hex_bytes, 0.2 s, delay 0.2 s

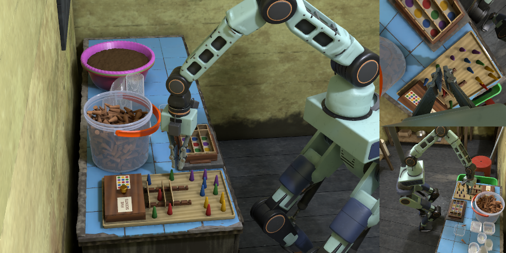R -7 1029 1390, 0 100 1, 96 0 -29, 8. Base. Camera 1109, 2 54 84, 100 -3 0

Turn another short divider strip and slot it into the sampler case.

6AC7CA82C7F981363FEF4800800800
